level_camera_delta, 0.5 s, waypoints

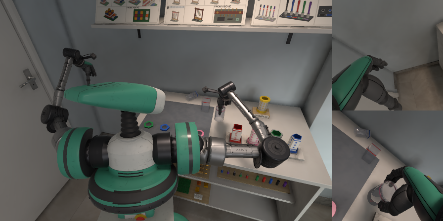R 279 638 860, 0 100 0, 31 0 95, 46, tips 15 15 124, 24 76 125, 6 76 125, -10 42 56, -22 42 51. L -489 497 1048, 0 100 0, 1 0 -100, 96, tips 15 12 123, 21 -106 124, 4 -106 125, -13 -107 122, -28 -104 102. Base. Camera 784, -3 59 81, 100 5 0

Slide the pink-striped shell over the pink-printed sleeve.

R552448456500501499486t503523496i499488498m501489497r500501500l501499501 L500501500500500500500 B500500500
